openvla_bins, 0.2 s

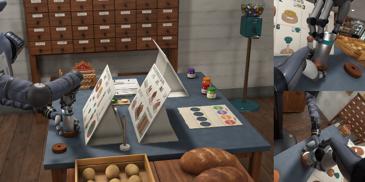R -337 97 1936, 2 94 35, -50 -29 82, 47, tips 15 15 124, 24 76 125, 7 77 125, -9 40 59, -21 40 53. L -341 198 1971, 32 81 -50, -95 31 -10, 66, tips 16 -13 124, 21 -98 126, 3 -90 126, -13 -86 121, -26 -84 109. Camera 1731, -1 -93 -36

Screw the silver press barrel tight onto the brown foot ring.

128 128 128 130 187 151 85 128 128 128 128 128 128 128 128 128 128 129 127 128 129 127 128 128 128 128 128 128 136 128 128 128 128 128 128 128 128 128 128 128 128 128 128 128
